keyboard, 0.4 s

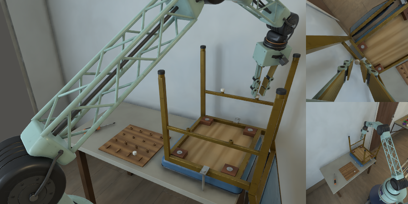R 475 503 1081, -5 97 24, -98 0 -20, 31. Base. Camera 803, -2 44 90, 100 6 0

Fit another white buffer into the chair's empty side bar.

> a57 r15 s3 k2 q6 l2
